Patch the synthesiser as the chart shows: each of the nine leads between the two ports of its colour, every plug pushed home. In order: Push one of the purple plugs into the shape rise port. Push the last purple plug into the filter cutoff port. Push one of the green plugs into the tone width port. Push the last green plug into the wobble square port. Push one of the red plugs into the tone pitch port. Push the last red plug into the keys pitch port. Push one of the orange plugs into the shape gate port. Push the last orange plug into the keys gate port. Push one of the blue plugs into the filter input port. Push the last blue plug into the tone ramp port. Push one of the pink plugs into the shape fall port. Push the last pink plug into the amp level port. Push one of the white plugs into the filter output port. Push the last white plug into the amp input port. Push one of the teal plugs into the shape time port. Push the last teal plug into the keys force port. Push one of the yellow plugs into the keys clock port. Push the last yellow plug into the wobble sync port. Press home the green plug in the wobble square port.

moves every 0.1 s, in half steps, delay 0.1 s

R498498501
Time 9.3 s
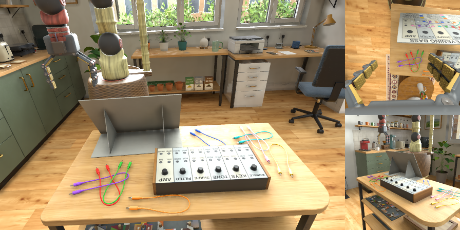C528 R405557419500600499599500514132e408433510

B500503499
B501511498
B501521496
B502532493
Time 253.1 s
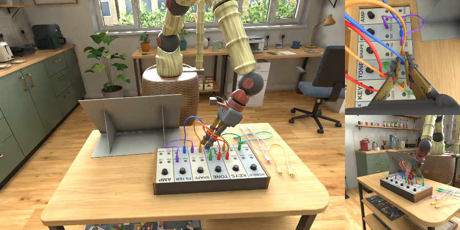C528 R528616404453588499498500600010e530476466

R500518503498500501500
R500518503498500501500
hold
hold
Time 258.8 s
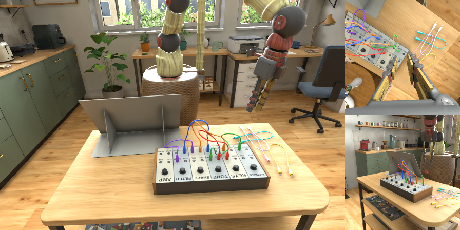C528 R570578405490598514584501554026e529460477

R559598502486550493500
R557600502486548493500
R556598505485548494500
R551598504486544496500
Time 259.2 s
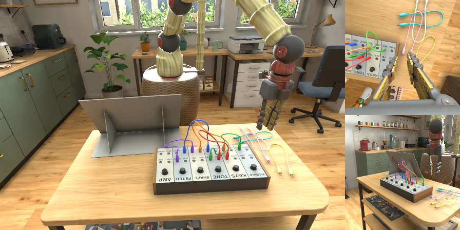C528 R583599405498600507598501520026e536468474

R545594504487538498500
R530582501490528498500
R515560503493514498500
R503534503
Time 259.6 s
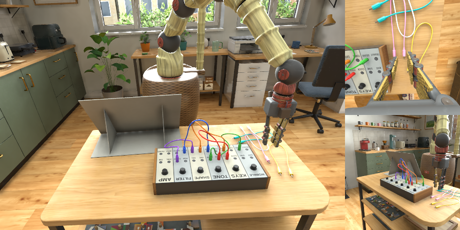C528 R591617405499600501600501496026e544479471

R497512503
hold
hold
R500500503
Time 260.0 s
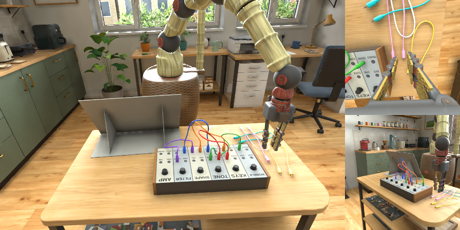C528 R591620406500600500600500496026e545481470

R501508504
R501520507
R501536510
R502546512
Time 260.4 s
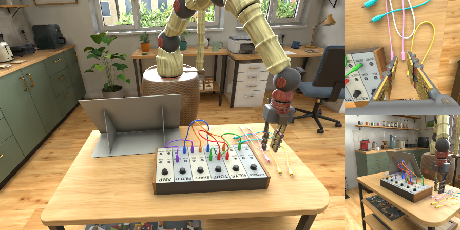C528 R592624406500600500600500496026e546483470

R501548510
R501544507
R500534506
R498524504
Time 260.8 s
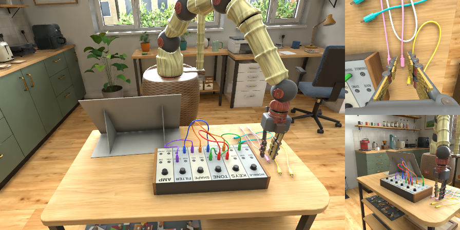C528 R593634408500600500600500496026e548489468

R498510501
hold
R497504500500502500500
hold
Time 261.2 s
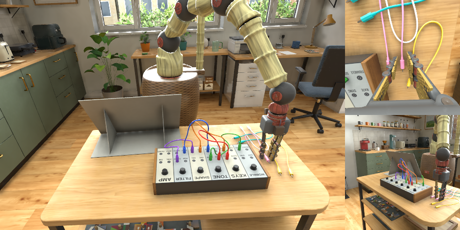C528 R593636408500600500600500496026e549491467

hold
R498502501500500500490
R498502501500500500490
R496502501500500500490
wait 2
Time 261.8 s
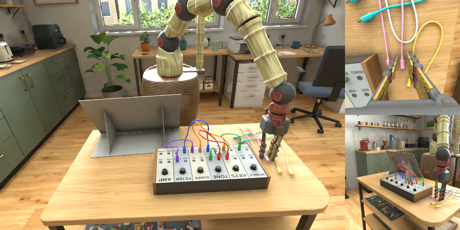C528 R593636408500600500600500495026e548491467

R497502503500500500483
hold
hold
hold
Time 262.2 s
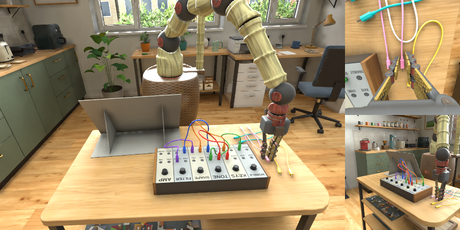C528 R593636407501600499600499496016e548491467

hold
hold
hold
hold
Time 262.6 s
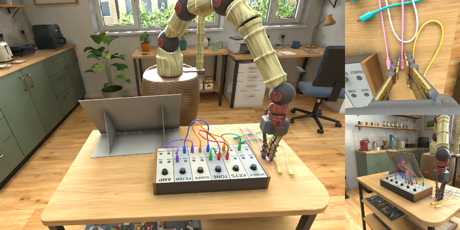C528 R593636408501600499600499496010e548491467

R497498503501500502504
hold
hold
hold
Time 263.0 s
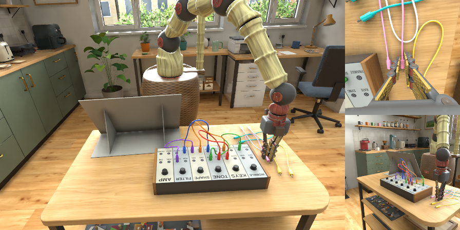C528 R593636408500600500600500496010e548491467

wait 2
R498488507
R498474513
R497452518
R496438527500496500500
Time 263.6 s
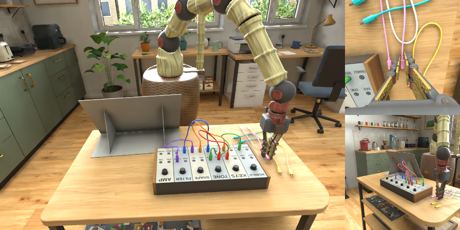C528 R592633409500600500600500496010e548489468

R497426537500492500500
R496422545500488500500
R499420551500482500500
R498422557501478502500
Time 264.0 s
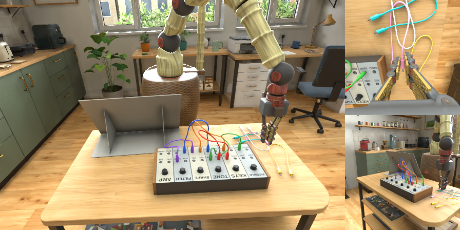C528 R592619417501600499600499502010e545477475

R499424558501476502500
R501428560503474500500
R500430562503470500500
R500430562501468502500
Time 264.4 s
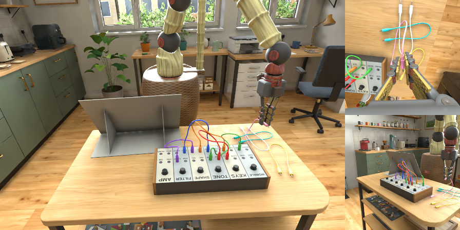C528 R592604429501600499598500521010e541464486

R502430561501468502500
R502428558503466500500
R501424551503466500500
R502420546501464502500
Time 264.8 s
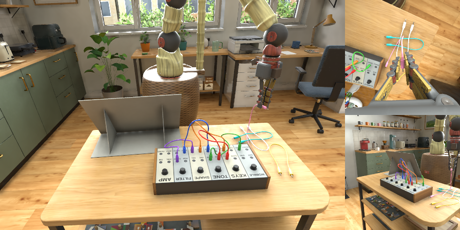C528 R593589441501600499590500543010e536453498

R504418541501464502500
R504416539503464500500
R504414533503464500500
R505412527501462502500
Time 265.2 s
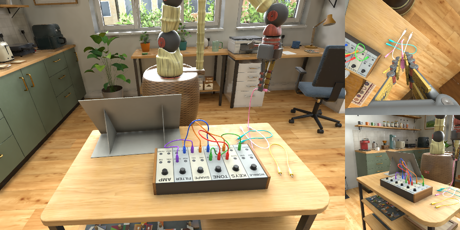C528 R594573450501600499576500565010e530445508

R507408523501462502500
R506408519501462502500
R507408515500462500500
R508410512500464500500
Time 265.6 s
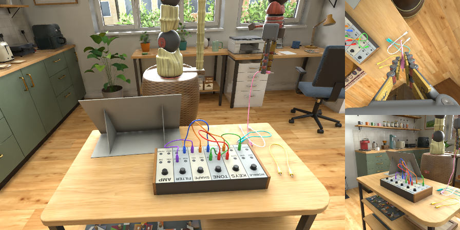C528 R595555454500600499555501583010e524439515

R506418510503468500500
R505430509503472500500
R504446505500478500500
R501462504500486500500
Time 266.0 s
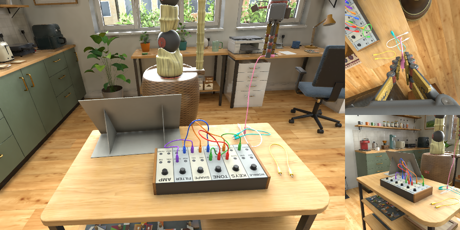C528 R597539456500600500535500594010e520435519

R501480504500492500500
R500490503
hold
hold
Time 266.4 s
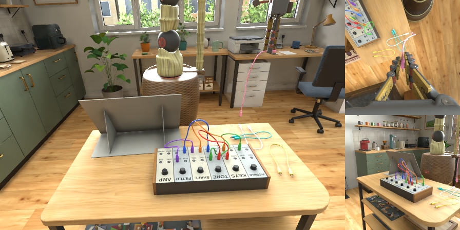C528 R597536456500600500530500595010e519435520

hold
hold
hold
hold
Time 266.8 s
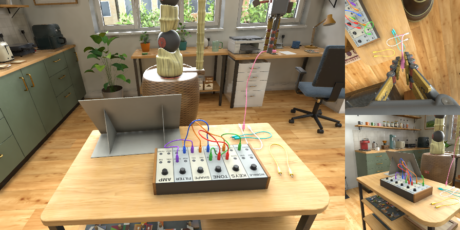C528 R597536456500600500530500595010e519435520

hold
hold
hold
hold
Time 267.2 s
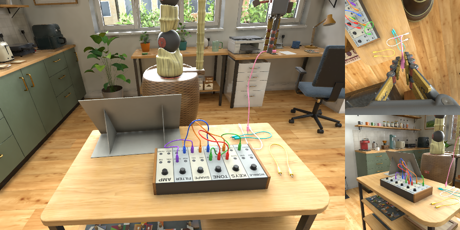C528 R597536456500600500530500595010e519435520

hold
hold
hold
hold
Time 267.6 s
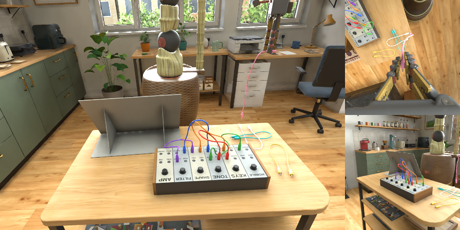C528 R597536456500600500530500595010e519435520

hold
hold
hold
hold
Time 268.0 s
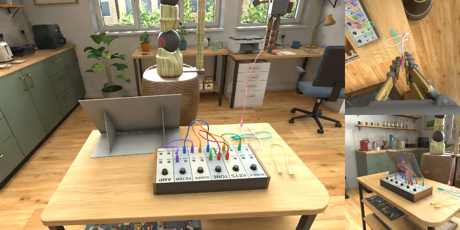C528 R597536456500600500530500595010e519435520

hold
hold
hold
hold
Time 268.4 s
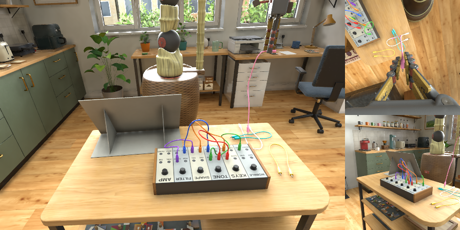C528 R597536456500600500530500595010e519435520

hold
hold
hold
hold
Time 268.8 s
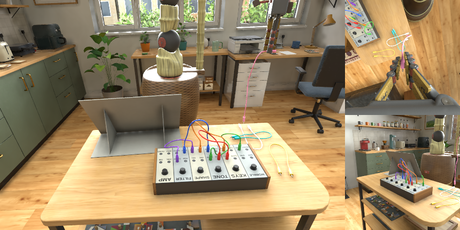C528 R597536456500600500530500595010e519435520

hold
hold
hold
hold
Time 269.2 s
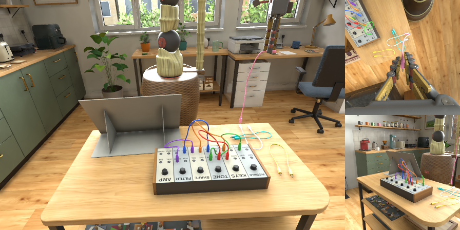C528 R597536456500600500530500595010e519435520

hold
hold
hold
hold
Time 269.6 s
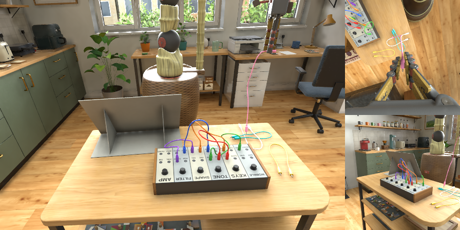C528 R597536456500600500530500595010e519435520

hold
hold
hold
hold
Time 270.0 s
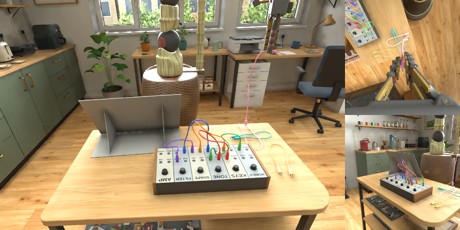C528 R597536456500600500530500595010e519435520

hold
hold
hold
hold
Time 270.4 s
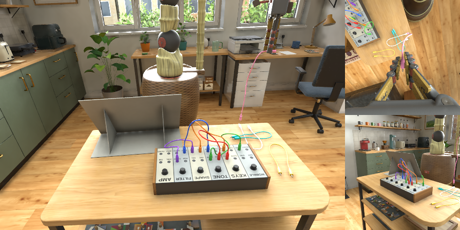C528 R597536456500600500530500595010e519435520

hold
hold
hold
hold
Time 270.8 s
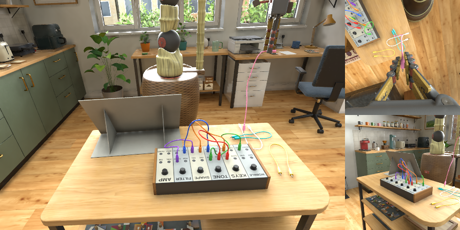C528 R597536456500600500530500595010e519435520

hold
hold
hold
R483490496500500503500
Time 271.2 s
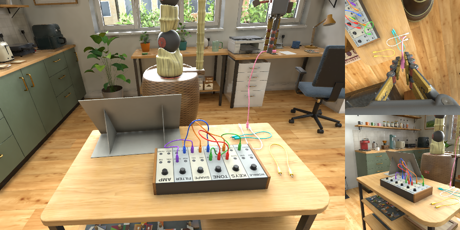C528 R597536456500600500530500595010e519435520

R464482488502498506500
R438470476502496509500
R416462466503494513500
R401454460506492516500
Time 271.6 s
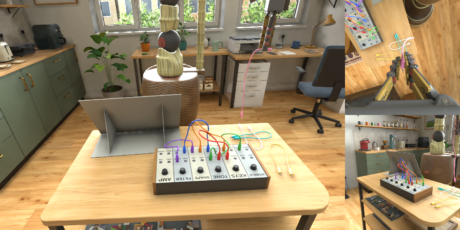C528 R589532452496600501529500596010e517434520

R394450458506492519500
R392450455504492520500
R392452455504492520500
R390450457504492520500
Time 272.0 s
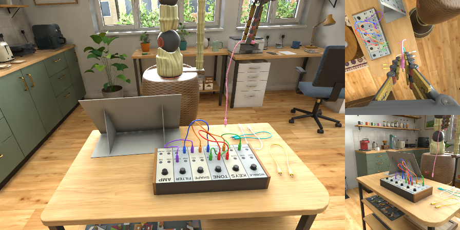C528 R567522443484599504523500597010e512432519

R390450457502492521500
R392450455502492521500
R392452455502490521500
R392452455502490521500
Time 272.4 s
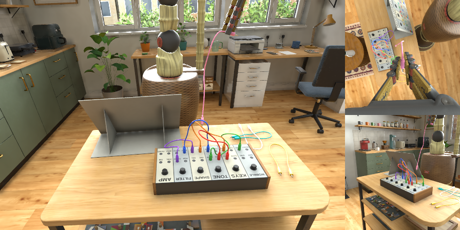C528 R544513433471596505517500599010e509432517

R392452455501492520500
R392450455501492520500
R392450455501492520500
R393452457500490521500
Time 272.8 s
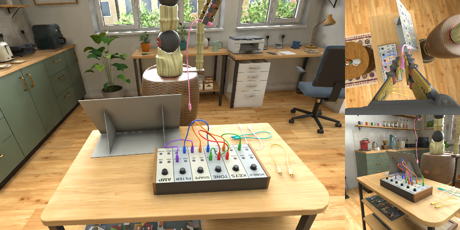C528 R522503423459591505511500599010e506431515

R393454457500490521500
R392460455501492520500
R391470451500492518500
R391494445499492514500
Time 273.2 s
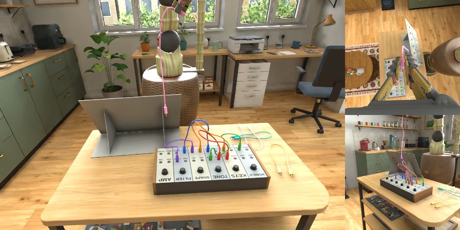C528 R500495413447585503505499600010e503432511

R396518442499492508500
R408550441500492503500
R425574443497494497500
R445594450498496491500
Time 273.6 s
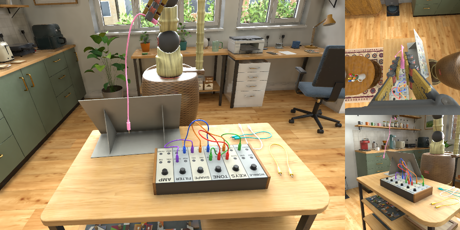C528 R480501401444583501501499600010e500434504

R460604455498496488500
R473612462498498488500
R486616468498498491500
R501620473497498497500
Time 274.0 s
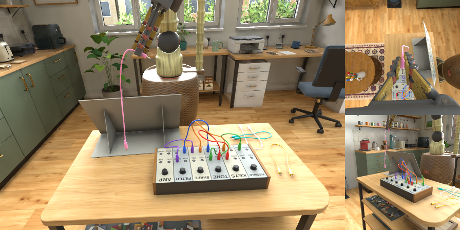C528 R472524391450587501500499600010e497439495

R516620479497498503500
R532616486498500510500
R546612493499500517500
R558606501499498524500
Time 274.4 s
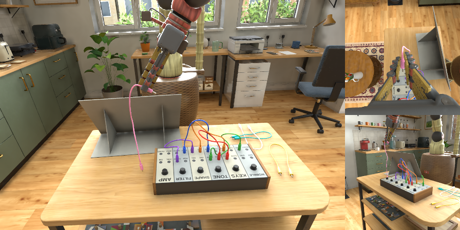C528 R477548387447585500499500600010e499446484

R569600507499498530500
R576592512497498531500
R578588515497500534500
R578586518498500535500
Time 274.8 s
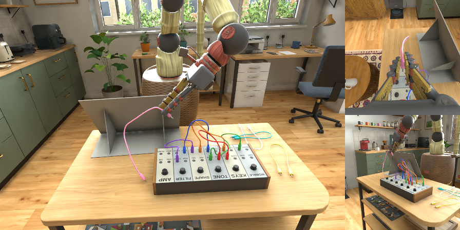C528 R492570388430571499499500600010e512458473

R577588516500500534500
R570588514499498530500
R557588512499498527500
R537584510498500520500
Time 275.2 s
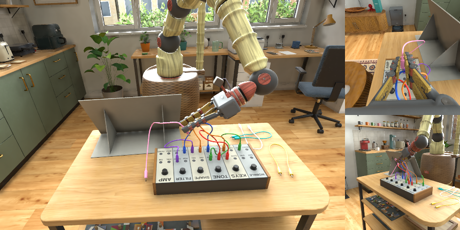C528 R508589391415552499499500600010e530479463

R519582510499500514500
R502572506
R493564504500498503500
R490550503
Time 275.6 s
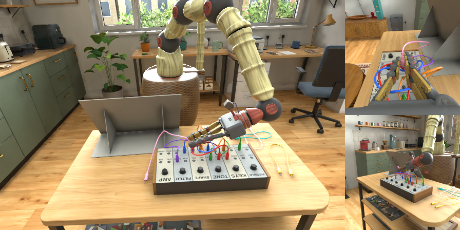C528 R512606392410544499499500600010e539497457

R490540503
R494520502
R497506503
hold
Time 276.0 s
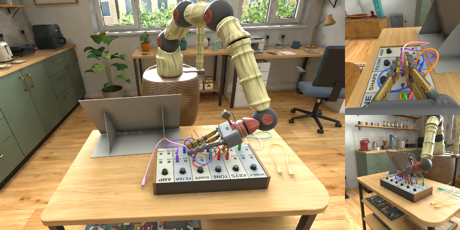C528 R511613392410544499499500600010e540504454

hold
hold
hold
hold
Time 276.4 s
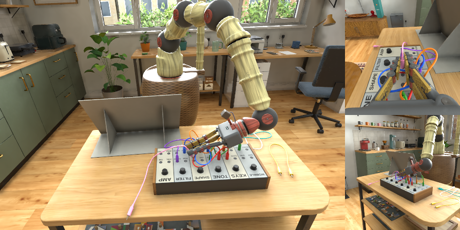C528 R511613392410544499499500600010e540503454

hold
hold
hold
hold
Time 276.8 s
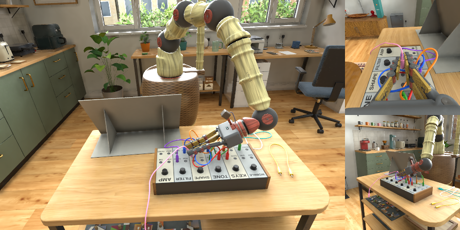C528 R511613392410544499499500600010e540503454

hold
hold
hold
hold
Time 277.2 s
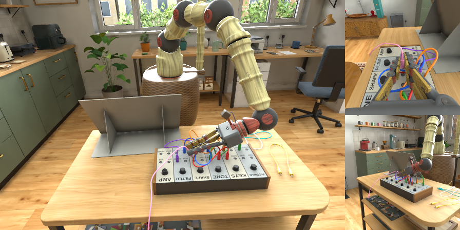C528 R511613392410544499499500600010e540503454

hold
hold
hold
hold
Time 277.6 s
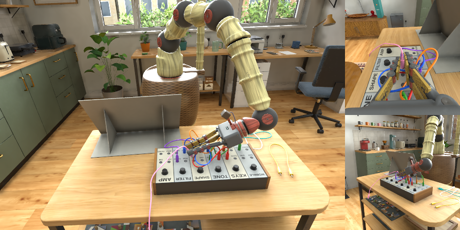C528 R511613392410544499499500600010e540503454

hold
hold
hold
hold
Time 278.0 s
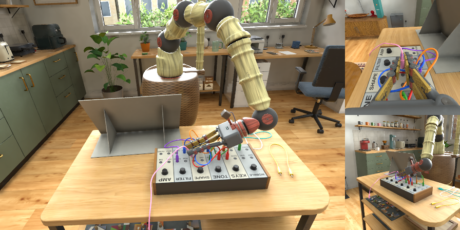C528 R511613392410544499499500600010e540503454

hold
hold
hold
hold
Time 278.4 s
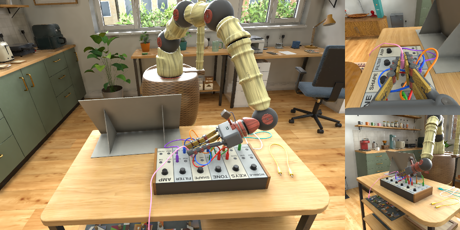C528 R511613392410544499499500600010e540503454

hold
hold
hold
hold
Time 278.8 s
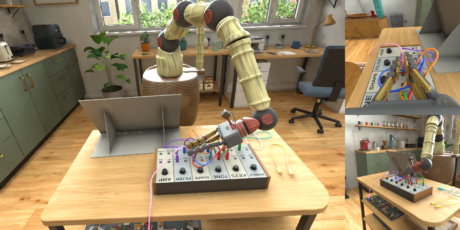C528 R511613392410544499499500600010e540503454

R498484501500500497500
R498468501
R500446503499500493500
R498432504499500490500
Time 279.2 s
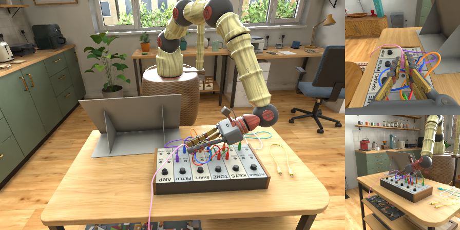C528 R511609392411545499498500600010e539501455

R496418501500502487500
R487416503501502486500
R466420503500502482500
R441428505502502477500
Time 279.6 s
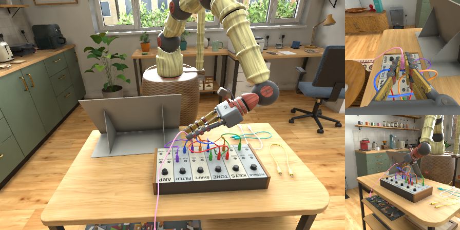C528 R509594392416554498498500600010e534485461

R423438505502502472500
R410454508501500470500
R404460508500500472500
R407460508500500472500
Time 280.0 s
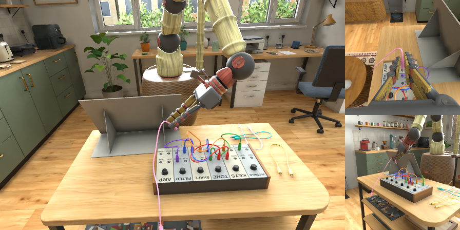C528 R493583393428570499498500600010e519467468

R410458511501502470500
R409456514501500470500
R412456520501500473500
R414456525499500474500
